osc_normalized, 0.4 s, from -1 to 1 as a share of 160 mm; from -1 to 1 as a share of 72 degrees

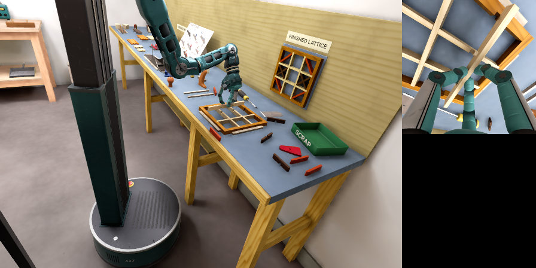R 462 122 920, -4 7 -100, -46 88 8, 14, tips 0 -11 153, 15 9 154, -15 8 154. Base. Camera 217 -885 1393, 11 83 -55, 99 -7 10

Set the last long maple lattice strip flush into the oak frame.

[0.045, -0.026, -0.068, 0.002, 0.000, -0.038, 0.99, 0.000, 0.000, 0.000, 0.000, 0.000, 0.000, 0.000, 0.000, 0.000, 0.000, 0.000, 0.000]
